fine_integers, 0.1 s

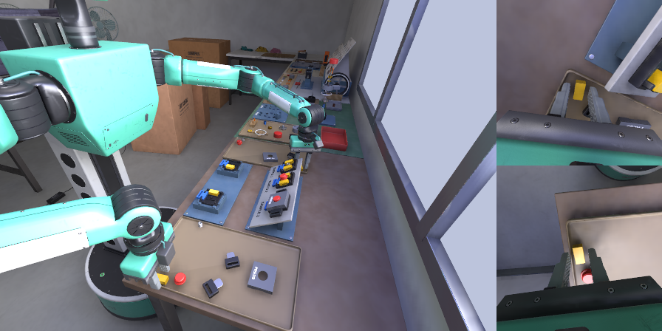R 463 -355 26, 0 0 -100, -10 100 0, 29. L 722 205 25, 0 0 -100, -95 -30 0, 29. Base. Camera 720 -558 521, -23 79 -57, 96 29 3
46315,-35502,2641,-1524,31353,3,2929,72165,20451,2466,25347,-18543,34,2929,0,0,0

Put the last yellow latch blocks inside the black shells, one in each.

46292,-35506,2501,-1524,31342,10,2929,72138,20454,2245,25347,-18550,43,2929,3,7,3
